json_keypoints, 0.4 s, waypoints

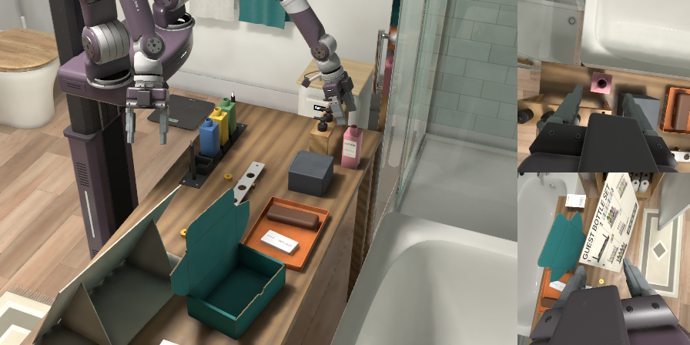R 312 -398 1191, 17 -52 -84, -95 -30 0, 69. L 660 175 1007, 39 -2 -92, -5 -100 0, 75. Base. Camera 1095 -1588 2145, -30 74 -60, 93 38 0
{"right": {"points": [291.7, -335.6, 1291.6, 354.3, -384.9, 1191.5, 269.4, -411.7, 1191.2]}, "left": {"points": [613.5, 178.0, 1117.9, 657.6, 128.0, 1007.4, 662.4, 222.7, 1007.2]}, "base": [0.0, 0.0, 0.000]}

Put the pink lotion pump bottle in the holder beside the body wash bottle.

{"right": {"points": [291.3, -335.7, 1291.7, 354.0, -384.9, 1191.6, 269.2, -411.8, 1191.2]}, "left": {"points": [641.9, 182.2, 1050.2, 685.4, 133.6, 939.3, 689.3, 226.4, 939.0]}}
